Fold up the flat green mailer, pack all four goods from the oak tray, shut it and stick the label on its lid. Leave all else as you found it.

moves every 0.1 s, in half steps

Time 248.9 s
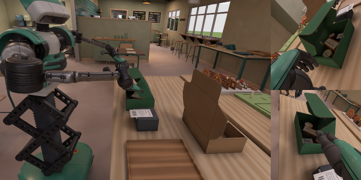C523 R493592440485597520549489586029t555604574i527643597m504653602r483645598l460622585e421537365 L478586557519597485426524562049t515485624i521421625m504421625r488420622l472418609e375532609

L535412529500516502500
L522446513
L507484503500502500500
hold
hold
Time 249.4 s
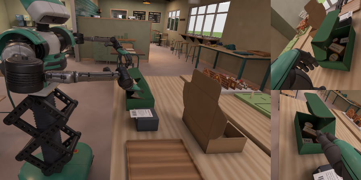C523 R493592440485597520549489586029t555604574i527643597m504653602r483645598l460622585e421537365 L483574561518597483430524567049t515485624i521421625m504421625r488420622l472418609e379534609

hold
hold
Lt508496501i500494500m500498500
Lt535479497i501480498m500485502r500493501l500499500
Lt552456483i503457488m500460499r498473499l497492498
Lt545438465i505448476m500441487r496452489l492475490
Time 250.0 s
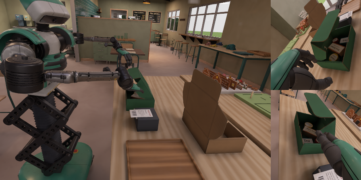C523 R493592440485597520549489586029t555604574i527643597m504653602r483645598l460622585e421537365 L483575561518597483430524567050t537475625i522408625m504412627r487416622l472417609e379534609

Lt510432455i504459476m501445477r496451481l489465481
Lt488449463i503479484m501467479r497467481l492471481
Lt486474480i501491491m500486488l495483485
Lt491491493m500495494r499492492l498494493
Lt495498500i500498498r500495495
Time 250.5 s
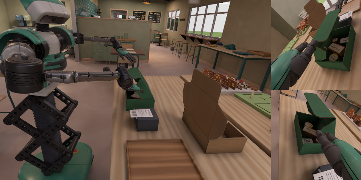C523 R493592440485597520549489586029t555604574i527643597m504653602r483645598l460622585e421537365 L483574561518597483430524567030t559397574i526357597m504348604r483359601l460378587e379534609

L512502472496500501500r500496496l500499498
L526508435490500502500r500498498l500499499
R475490506499506508500 L536510409488498502500
R437476512499516520500 L537510405488498502500
R412464519499522529500 L535510403486498502500e562542480
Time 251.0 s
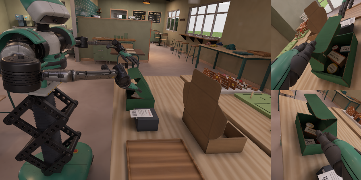C523 R488589442480596521554493584029t555604574i527643597m504653602r483645598l460622585e418536363 L489577545516596476429528565030t555396575i526356597m504347602r483355597l460377585e389544606

R404462520499524531500 L533510405486498500500
R409464527499524533500 L532516412488498500500
R416468534500526535500 L527526420488498500500
R436470553500526535500 L515536445
R455476572499524533500 L496548474
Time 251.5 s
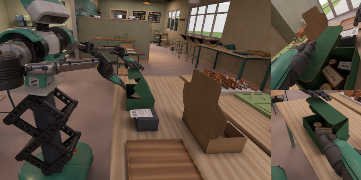C523 R465580451460587528572511569029t555604574i527643597m504653602r483645598l460622585e410533359 L496582523515593466428533561030t555396575i526356597m504347602r483355597l460377585e402553600

R470480586499522531500e554484530 L476550492
R478482591501522530500 L467544497498500500500i500500499
R482482590501524528500 L467538497
R484482588501524528500 L473534496i500501501
R488488563499516520500 L481524495
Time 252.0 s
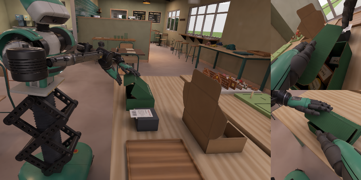C523 R459575474445574538579531553029t555604574i527643597m504653602r483645598l460622585e425529368 L490593521515593466428534560030t555396575i527356595m504347602r483355597l460377585e397555602

R495494529
L498502498
hold
Li501501502
hold
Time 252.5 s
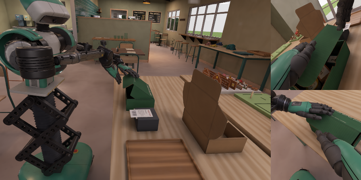C523 R458574478443572539579534551029t555604574i527643597m504653602r483645598l460622585e428529370 L488595521515593466428534560030t555396575i526356596m504347602r483355597l460377585e396555602

R504502512500504500500 L498502500
R520510545496516503500 L496506501i500503503
R533520565495524505500e550482555 L494510501i500504504
R530534550496518503500 L492512501
R521542519 L492510501i500500499
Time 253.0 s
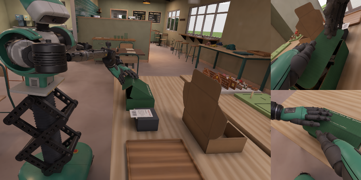C523 R464578488446572544583537541029t555604574i527643597m505653602r483645598l460622585e435527378 L487596521515593465428534560029t555396575i527359599m504347602r483355597l460377585e396555602

R512542502 L494510499i500499498
R512532498r499501499 L495504497i500498497
R514528500 L496504499
R518524501r498501498 L498506500
R525524502r499499500 L498506500
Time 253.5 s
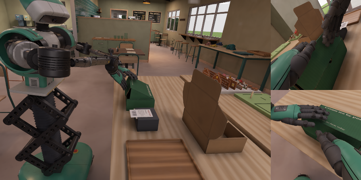C523 R466586488447572545584537540029t555604574i527643597m505653603r483645598l460622585e437531380 L486598521515593466428534560029t555396575i527357597m504347602r483355597l460377585e395555602

R527522502m499501498r499500499 L496508499
R514520502r500501499 L494512499
R500518502m498503497 L492516499
R492518499m498502498r501500500 L490520500
R487516496m498502497 L488524498
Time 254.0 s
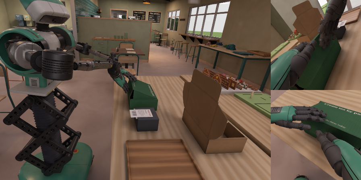C523 R470592488447572544584537540029t555604574i527643597m505653603r482645597l460622585e438533381 L484602521515593466428534560029t555396575i527357596m504347602r483355597l460377585e394555602

R472504490m498502497e490492486 L488528498i499501501
R459488483 L492528499502500498500i499501502
R455474471m500501500 L492526499501500494500m500501501
R461472470m501499502 L496520501501500494500
R479482481m501498502 L498512500
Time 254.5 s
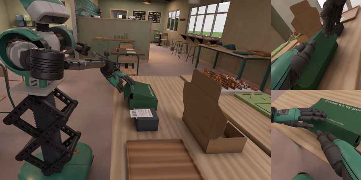C523 R460589483447572545584537540030t555604574i527643597m504655600r483645597l460622585e432531374 L482608521518592466429537560030t555396575i527356596m504347602r483355597l460377585e392557602

Rm501499500 L500506500502500500500m500501502
Rm500499500
hold
R498492498 L504494501m500501501
R493472493500496500500 L512476502501500506500
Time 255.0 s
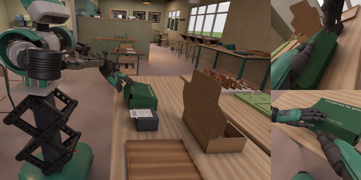C523 R459588482447572544584537540029t555604574i527643597m504653602r483645597l460622585e431531373 L483609521519592466429537560030t555396575i527357597m504347602r483355597l460377585e392557602

R493456493 L525458502499498508500e520490499
R502450502500496500500 L531450501m500499499
R514450510 L533454503500498502500
R519452515e513478516 L531460505i500500499
R519458515 L529462505500498500500
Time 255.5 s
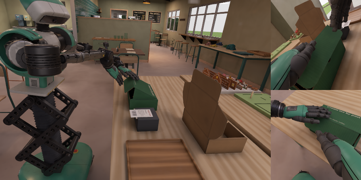C523 R461576483446572543583537542029t555604574i527643597m504653602r483645597l460622585e432527374 L490598521516593466427534560029t555396575i526357597m504346602r483355597l460377585e397555601

R510476509 L527466504i500499499
L522472500
L514484500
hold
hold
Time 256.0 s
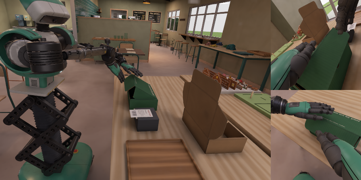C523 R462573484446572543583537542029t555604574i527643597m504653602r483645597l460622585e433525375 L494592522516593466427534559030t555396575i526356596m504346602r483355597l460377585e400556600

hold
hold
L498500500
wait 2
R509528519 L496504501
R518556534 L492510499
R523560527 L490514500
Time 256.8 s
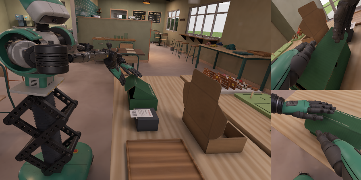C523 R464580488445572543582537543029t555604574i527643597m504653602r483645597l460622585e436527379 L493594522516593466427534559030t555396575i526356596m504346602r483355597l460377585e399555600

R524544512 L492512499
R523526502 L494506499
R520516501r499500501
R523508502
R525504504m500499502r498501499e508498513
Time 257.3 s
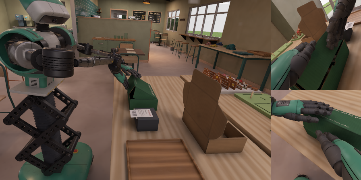C523 R470586489445572543583537542028t555604574i527643597m504652603r483644599l460622585e439531382 L492595522516593466427534559030t555396575i526356596m504346602r483355597l460377585e399556601

R527500504r499502497
R525498502
R521498503m500502498r500501498
R518496501
R512496502r500501499
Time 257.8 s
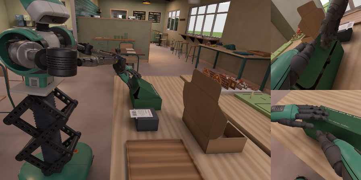C523 R476585490446572543583537542028t555604574i527643597m504652603r482645597l460622585e440531385 L492595522516593466427534559030t555396575i526356596m504346602r483355597l460377585e399555601

R504498501
Rr500500501
Rm500501498
Rr501500500 L502498502501500504500
Rr500501498 L517494505501504520500
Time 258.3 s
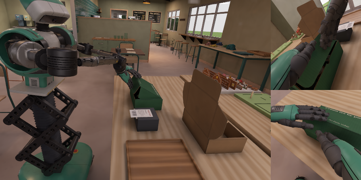C523 R476585490446572543583537542029t555604574i527643597m504653602r482645598l460622585e441531385 L492595522513593467426532559030t555396575i527356596m504346602r483355597l460377585e399555600

Rr500501498 L534488507502508536500
Rm500501499r500499500 L541482505504512546500
Rr500500501 L539484506504512546500
Rm500501500 L533492505503512540500
Rm500501499 L525502504501508530500
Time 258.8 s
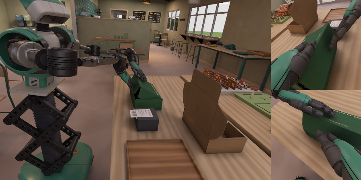C523 R476585490446572543583537542029t555604574i527643597m505653603r482645598l460622585e441531385 L500592524475592469426502567030t555396575i526356596m504347602r483355597l460377585e417557589

Rm500502498 L513512504501504516500
Rm500502497 L504518501
Rr500500499 L500514502502500500500
L498506500
hold
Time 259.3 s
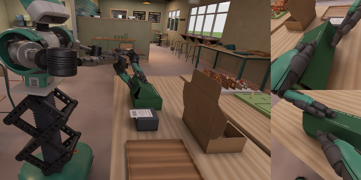C523 R476585490446572543583537542029t555604574i527643597m505653602r483643601l460622585e441531385 L501594524471591470427499568031t555396575i526356596m505345600r483355597l460377585e421558586

Rr500500499
R504500499r500500499
R512506498500496500500m499502498r500500499 Lm499502502
R522510496500490500500r499504495 L500502500
R524512498 L500504500m499503503r499500501
